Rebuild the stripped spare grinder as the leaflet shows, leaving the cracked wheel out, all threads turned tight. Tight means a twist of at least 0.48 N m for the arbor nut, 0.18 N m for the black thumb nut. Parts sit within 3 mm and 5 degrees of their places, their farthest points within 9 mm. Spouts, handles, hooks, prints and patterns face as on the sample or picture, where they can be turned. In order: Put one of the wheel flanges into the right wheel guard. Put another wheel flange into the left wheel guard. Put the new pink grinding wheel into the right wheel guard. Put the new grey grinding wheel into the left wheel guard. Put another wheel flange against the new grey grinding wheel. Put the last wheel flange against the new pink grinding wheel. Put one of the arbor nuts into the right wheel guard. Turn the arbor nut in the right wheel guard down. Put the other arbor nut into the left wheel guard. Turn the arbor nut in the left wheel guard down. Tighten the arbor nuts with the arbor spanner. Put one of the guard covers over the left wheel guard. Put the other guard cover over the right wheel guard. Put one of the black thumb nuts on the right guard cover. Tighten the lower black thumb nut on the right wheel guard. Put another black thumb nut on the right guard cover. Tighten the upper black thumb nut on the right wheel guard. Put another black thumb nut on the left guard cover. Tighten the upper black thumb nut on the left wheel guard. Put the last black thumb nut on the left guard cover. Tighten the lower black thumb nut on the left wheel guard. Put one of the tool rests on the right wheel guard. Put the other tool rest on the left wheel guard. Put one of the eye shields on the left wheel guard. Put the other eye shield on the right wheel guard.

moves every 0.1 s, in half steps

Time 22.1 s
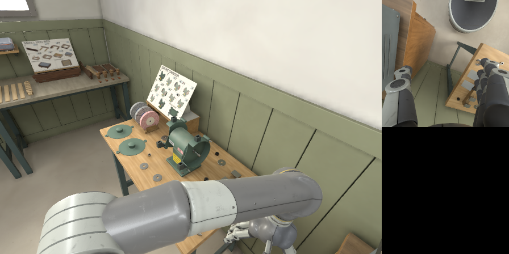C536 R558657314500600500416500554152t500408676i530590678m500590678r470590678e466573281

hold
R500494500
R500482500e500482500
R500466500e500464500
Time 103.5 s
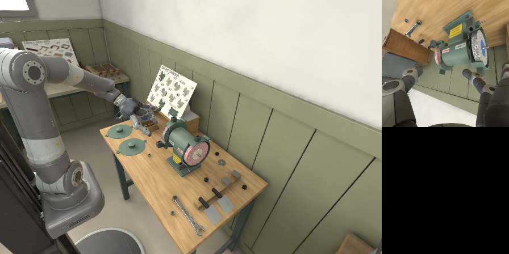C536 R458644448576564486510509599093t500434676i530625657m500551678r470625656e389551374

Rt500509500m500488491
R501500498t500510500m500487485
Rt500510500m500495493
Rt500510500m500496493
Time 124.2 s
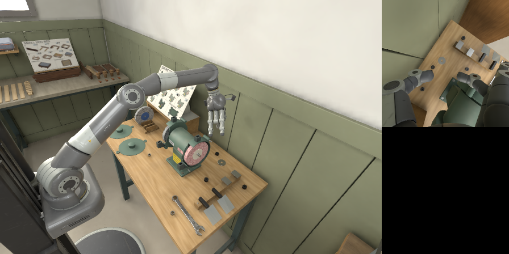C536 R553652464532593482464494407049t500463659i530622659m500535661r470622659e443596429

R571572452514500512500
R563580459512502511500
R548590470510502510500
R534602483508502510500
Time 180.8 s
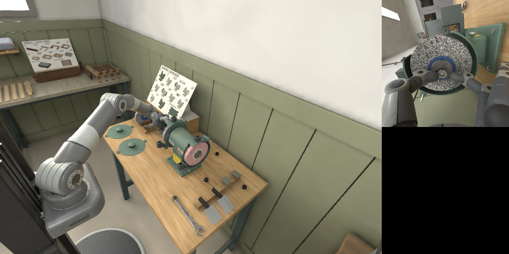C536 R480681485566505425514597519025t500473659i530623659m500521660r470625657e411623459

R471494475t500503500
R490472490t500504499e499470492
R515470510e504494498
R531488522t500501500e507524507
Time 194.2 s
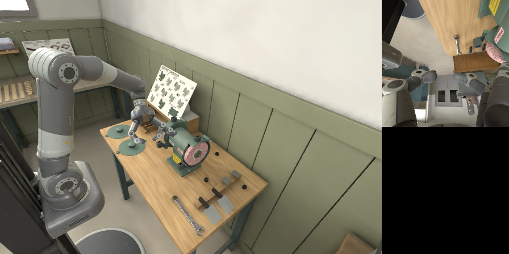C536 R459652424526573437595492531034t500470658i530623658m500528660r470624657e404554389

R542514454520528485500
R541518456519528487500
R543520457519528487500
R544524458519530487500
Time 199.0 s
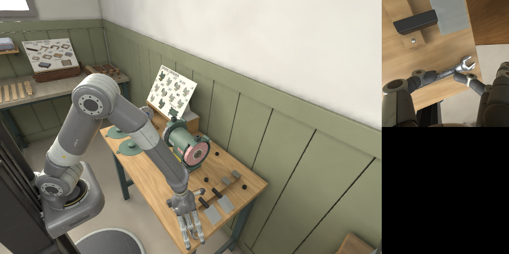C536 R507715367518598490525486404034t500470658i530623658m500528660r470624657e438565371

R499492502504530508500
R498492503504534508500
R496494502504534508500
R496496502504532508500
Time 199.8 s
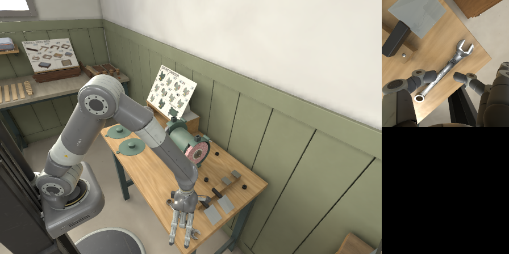C536 R505713368502600491476492403034t500470658i530623658m500528660r470624657e441567373

R492498501504532505500
R492498501504534505500
R492498504505534503500
R490496503503534502500
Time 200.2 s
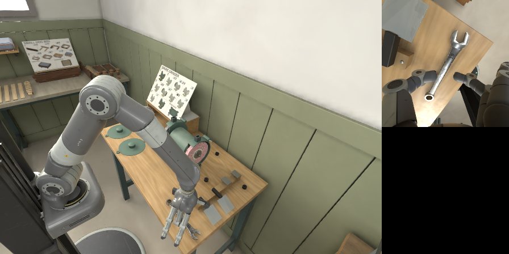C536 R503712368497600495452494413034t500470658i530623658m500528660r470624657e441567373

R489494502503534502500
R489494505504532501500
R488496506504532498500
R490504508503528495500
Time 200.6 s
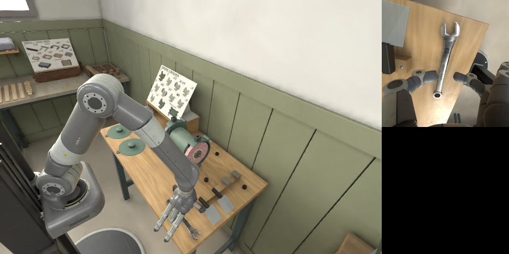C536 R500711369496600498431496428034t500470658i530623658m500528660r470624657e440566374

R495512507505520493500
R499512504503510495500
hold
R498500499500500500500
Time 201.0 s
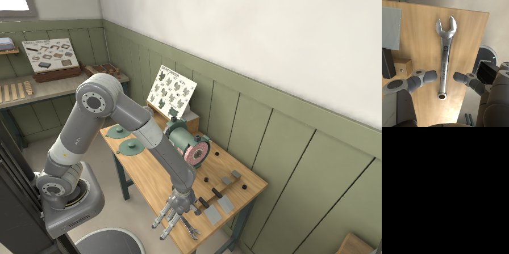C536 R500713370499600501424500435034t500470658i530623658m500528660r470624657e439566374

hold
hold
hold
R499512502500498500500
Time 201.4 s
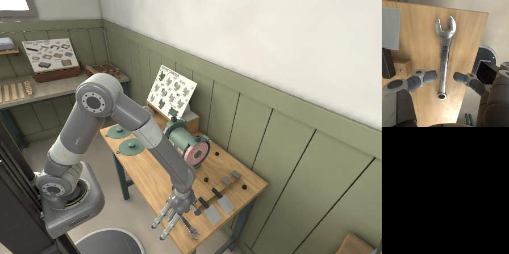C536 R499713370499600501424500435034t500470658i530623658m500528660r470624657e439566374

R499526502500496500500
R500530500
R500526500e519514491
R499522502
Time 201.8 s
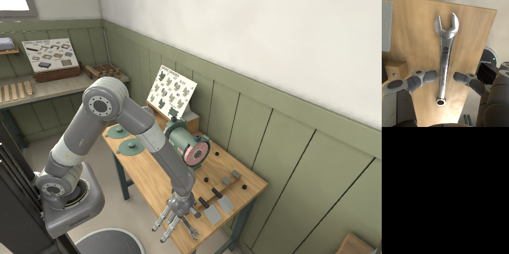C536 R499719370499600501425500434034t500470658i530623658m500528660r470624657e443569373

R500520500
R500512500
R500504500
hold
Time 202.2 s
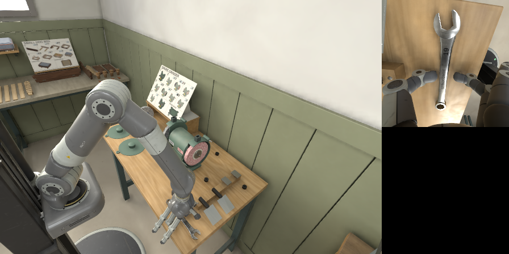C536 R499721370499600501425500434034t500470658i530623658m500527659r470624657e445570373

Rm500500501
R500502500t500504500i500502498m500497501
R500498500t500505500m500496501
R500492500
Rt500504500i500502498m500495500
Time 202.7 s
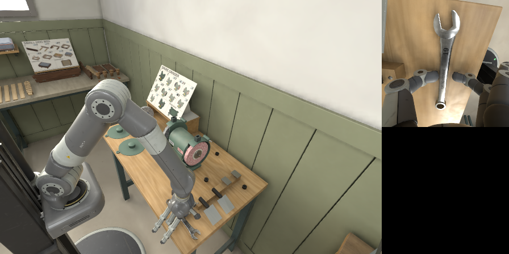C536 R499721370499600501425500434027t500474658i530623659m500524660r470624657e444570373

Rm500495500
Rt500502500m500495500
Rt500503500m500495500
Rt500503500m500495500
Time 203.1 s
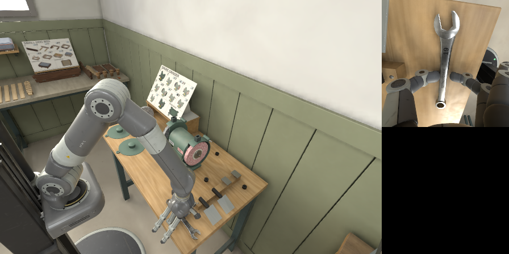C536 R499720370499600501425500434019t500476658i530622659m500519660r470624657e444569373

Rt500504500m500495500
Rt500499500m500495500
Rm500495500
Rt500500499m500499499
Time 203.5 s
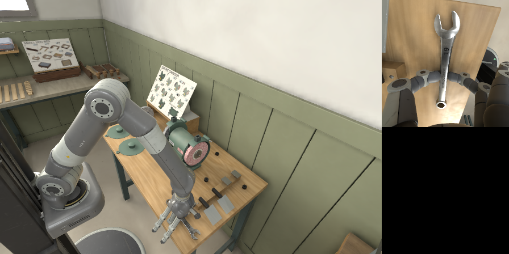C536 R499720370499600501425500434013t500477658i530622659m500514660r470624657e444569373

Rt500504498i500501499m500496497r500498501
Ri500499501r500496503
R500498500t500505498i500497502m500495497r500494505
Rt500505498i500496503m500493497r500493506
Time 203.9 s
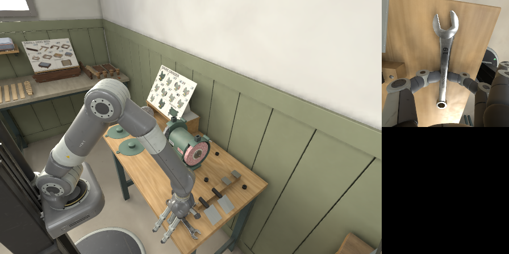C536 R499720370499600501425500434012t500478658i530620661m500514660r470621660e444569373

Rt500506498i500496503r500492506
Ri500493505m500492496r500492506
Rt500507497i500492506m500490495r500492505
Ri500492505m500489495r500492505
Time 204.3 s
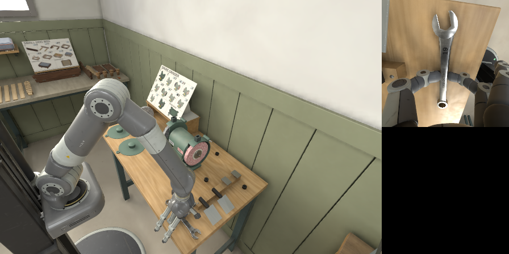C536 R499720370499600501425500434012t500479658i530613666m500514660r470612667e444569373

Rt500508496i500493505m500488494r500492505
Ri500494504r500492505
Rt500509496i500493504m500487493r500492504
R500498500t500509495i500495503m500486492r500493504
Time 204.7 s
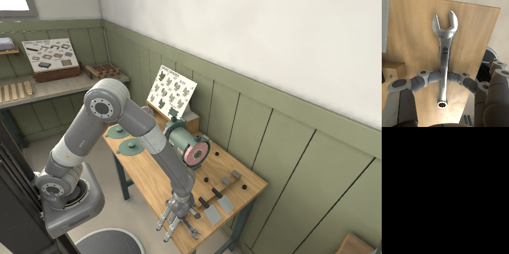C536 R499720370499600501425500434012t500479659i530605671m500514661r470602673e444569373

R500484500i500496502r500494503
R499466502502500501500i500495502r500495502
R499444504510502507500
R501432508520506514500i500496502r500498501
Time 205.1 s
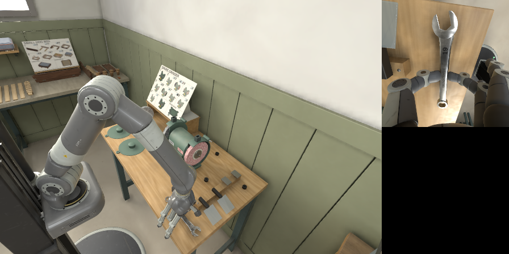C536 R499713371497600504425500434012t500479659i530599674m500514661r470595676e440566371

R502434521526508518500i500496502
R503442537529508521500
R505450548531506522500
R505456548531506522500
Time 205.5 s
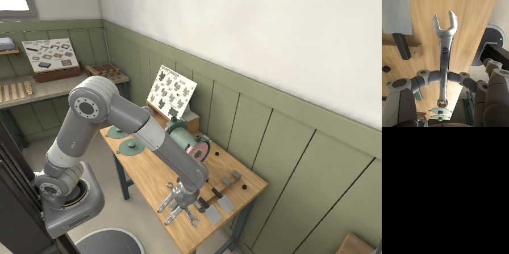C536 R499700379484596524421502439012t500479659i530596676m500514661r470595676e439566366

R505460548532506520500
R507462546533504519500
R504464547533502519500
R505466545533502519500e530526467
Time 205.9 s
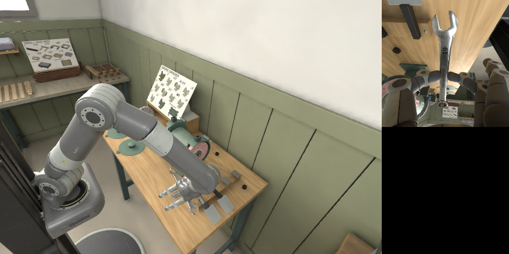C536 R500691389471584546419504442012t500479659i530595676m500514661r470595676e444570362

R505466545536502518500
R506466543536502518500
R508466545535500517500
R508466547533498516500
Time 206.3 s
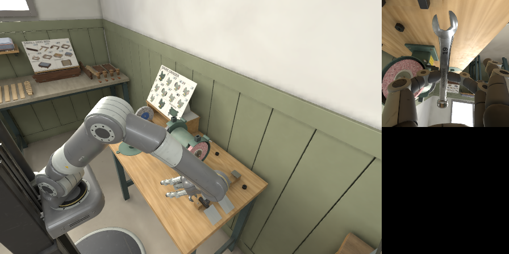C536 R501684398463567564418507444012t500479659i530595676m500514661r470595676e451576356

R509464543533498516500
R512462542535496517500
R514462542535494517500
R517460542533494516500
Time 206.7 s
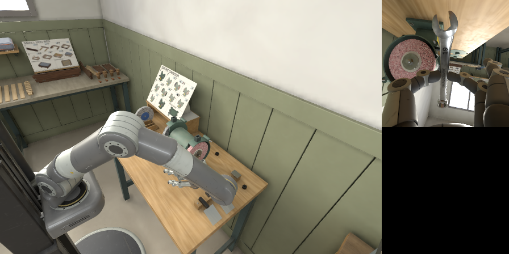C536 R504674410452541578418512444012t500479659i530595676m500514661r470595676e459585351

R522456538533494516500
R527452534532492517500
R536450528532490517500
R543448523532490517500
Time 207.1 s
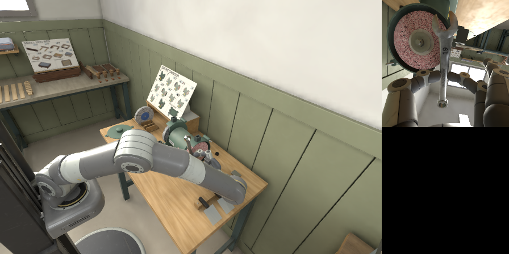C536 R510663417443516581420515441012t500479659i530595676m500514661r470595676e468597348

R547444516531490519500
R548442515528488520500
R533454516523490516500
R512468518516494512500
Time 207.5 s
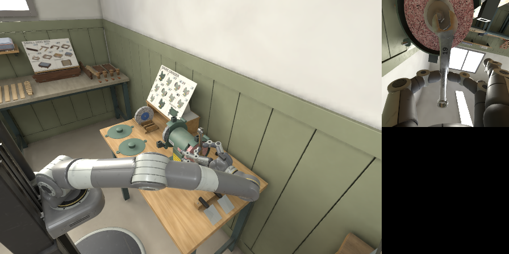C536 R519651421436492576424516438012t500479659i530595676m500514661r470595676e476615347

R499482512510498507500
hold
hold
hold
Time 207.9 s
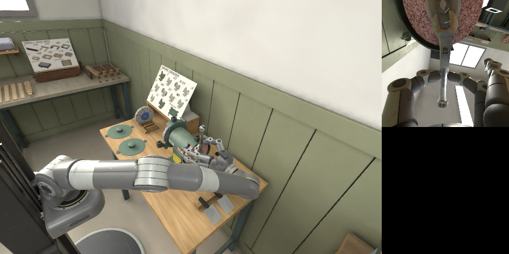C536 R519649422436487575424517438012t500479659i530595676m500514661r470595676e477617347

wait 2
Ri500499500m500487493r500499500
R497502505
R488506516
R489510519499498502500
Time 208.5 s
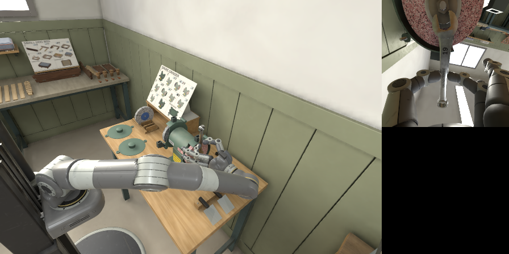C536 R518650424436487575424517438012t500479659i530594676m500514661r470594676e477616348

R496514512
R502512504
R502506501
hold
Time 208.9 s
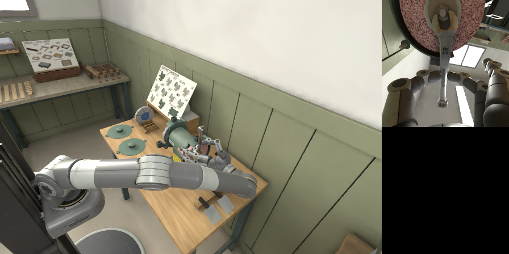C536 R518652425435487575424516437012t500479659i530594676m500514661r470594676e478617350

hold
hold
R500504503
R501510506
R503512507
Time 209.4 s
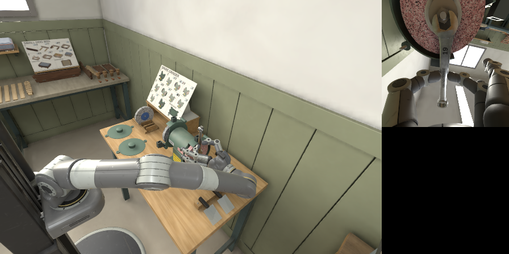C536 R518653426435487575424516437012t500479659i530594676m500514661r470594676e478618350

R503510507
R504506508497500505500e502508501
R510500510490500510500
R516496512485502518500
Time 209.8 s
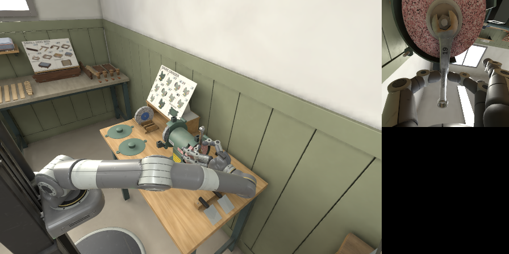C536 R520655428435487575424511436012t500479659i530594676m500514661r470594676e479620351

R520494517481502523500e506504519
R522496518481500523500e507514515
R521498515484500523500
R517498514486500520500
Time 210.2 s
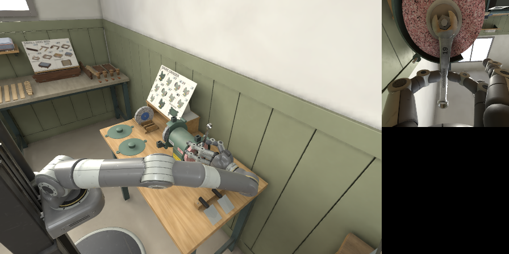C536 R524654431438486577424488436012t500479659i530594676m500514661r470594676e480622355

R512498511488502514500
R508500506
R503498502499500502500
hold
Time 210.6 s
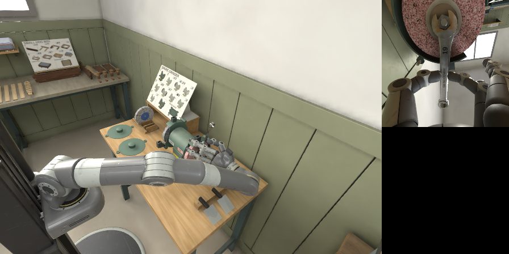C536 R525654432439487578425480437012t500479659i530594676m500514661r470594676e480622358

hold
R498498499503500495500
R495498497507500493500
R495494497
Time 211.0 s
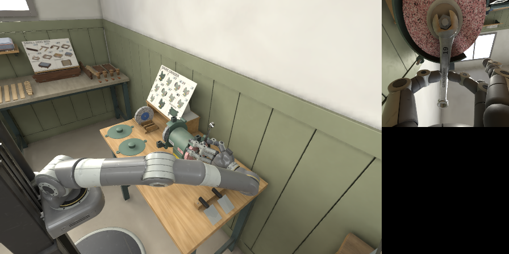C536 R525654432438486578424484437012t500479659i530594676m500514661r470594676e480623357

R497492498501500498500
R497488498
R497484498
R500478497
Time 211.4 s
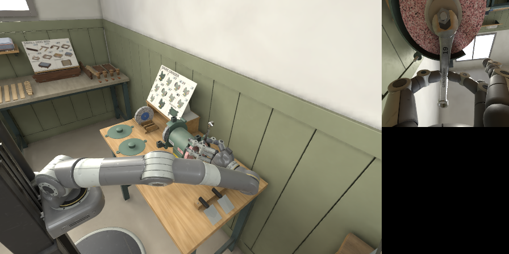C536 R525652432438486578424484437012t500479659i530594676m500514661r470594676e480620356

R500478497
R498486499
hold
hold
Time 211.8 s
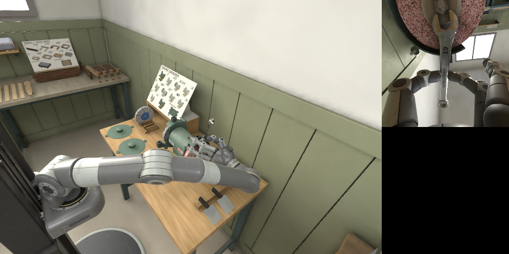C536 R524649431438486578424484437012t500479659i530594676m500514661r470594676e479618356

R509498487500500497500
R520496475496502495500e502516480
R530486465488504489500e497506476
R531474463479504481500e491484489
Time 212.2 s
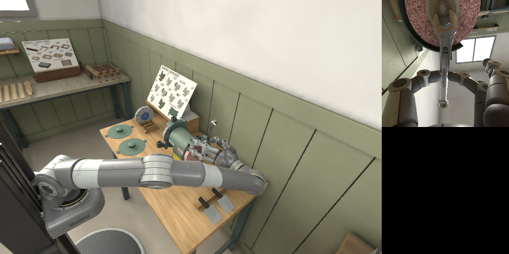C536 R528648426439492579423485439012t500479659i530594676m500514661r470594676e479620353

R520464489476504476500e484456508
R505462521474504474500
R490466542474502474500
R483470549472500473500
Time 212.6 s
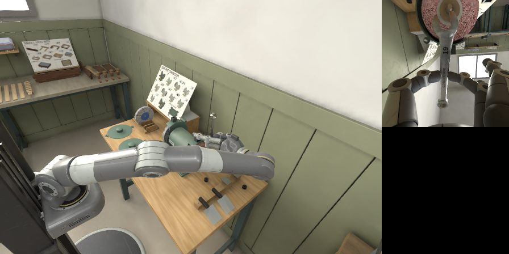C536 R530641429442519579419489443012t500479659i530594676m500514661r470594676e475608358

R481476548474500472500
R481478548475498473500
R479478547475496473500
R479480547474494472500
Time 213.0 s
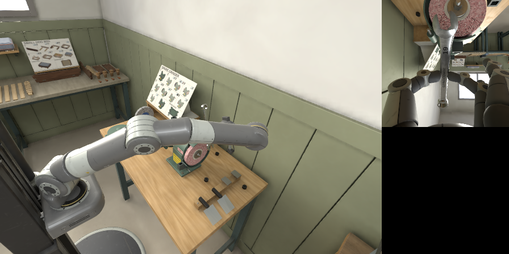C536 R526637439447545572418495443012t500479659i530594676m500514661r470594676e467593367

R479482547475492473500
R481482545475492473500
R483484545476490471500
R481482545475488473500
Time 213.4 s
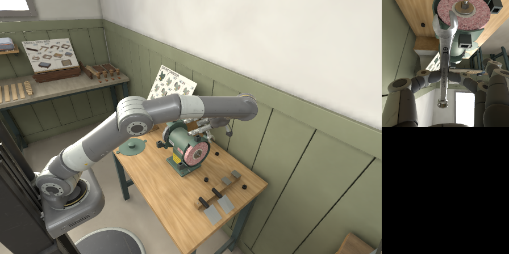C536 R522634449455568558422501438012t500479659i530594676m500514661r470594676e460584377

R480484542477488474500
R480486542477486474500
R478486541476484476500
R477488543476484476500
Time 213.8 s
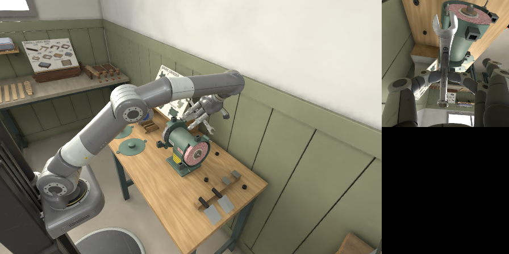C536 R518631458465585539429504429012t500479659i530594676m500514661r470594676e454579388

R478490541477482477500
R475492539476480478500
R475496539476480478500
R472496539476480478500
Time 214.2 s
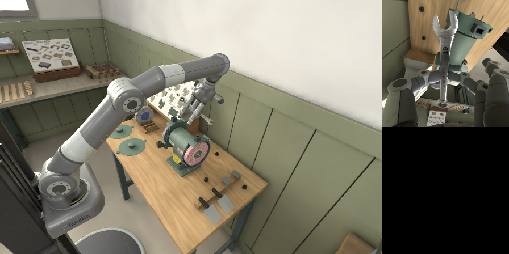C536 R513630466477595519441502419012t500479659i530594676m500514661r470594676e448578399

R470496535475480480500
R471498534477478481500
R470502535475478483500
R468504531475478483500
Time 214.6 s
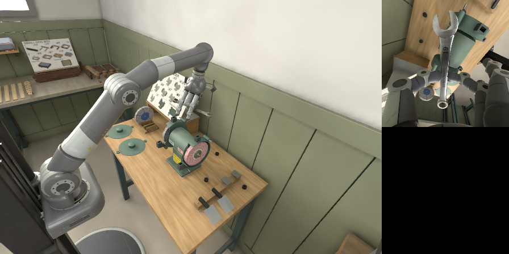C536 R507630473490599498455494411012t500479659i530594676m500514661r470594676e443579409

R465506532474478484500
R466506527474476484500
R464510526473476486500
R464510523473478486500
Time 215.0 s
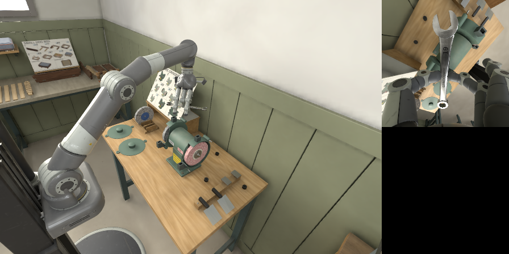C536 R500632479504597478470480407012t500479659i530594676m500514661r470594676e436580419

R462512522474478489500
R462516520473476490500
R463518518473476490500
R462518515473478490500
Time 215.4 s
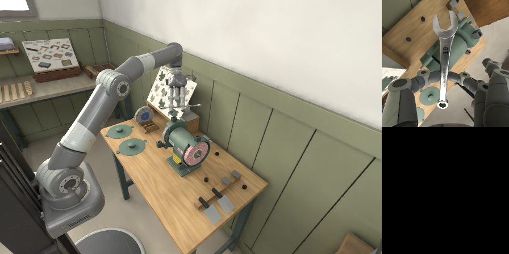C536 R492635484517590460484463409012t500479659i530594676m500514661r470594676e428582428

R459520513470478491500
R460522511470478491500
R461524510470480494500
R461524507469480495500
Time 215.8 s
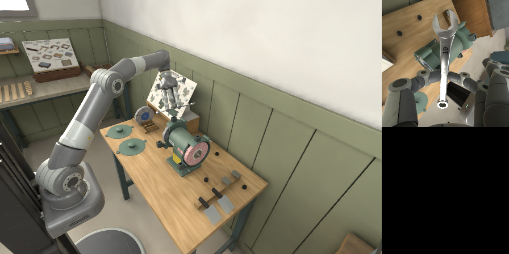C536 R484640486530578445496444418012t500479659i530594676m500514661r470594676e420584435

R459526506469480495500
R458528504467482494500
R459528503466482496500
R460530501467484499500
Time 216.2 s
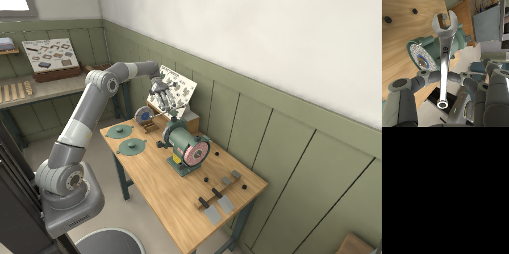C536 R475645487542562433505425434012t500479659i530594676m500514661r470594676e411588442

R460532501467486499500
R458532500465486497500
R456532501464488499500
R455534498463490501500e461540534
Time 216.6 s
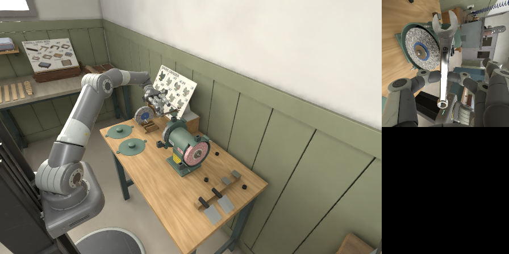C536 R467651486549545425510412454012t500479659i530594676m500514661r470594676e402595449

R455536495464492502500
R456538493464494502500
R454542489462496502500e437558534
R457544482462498502500e428560530
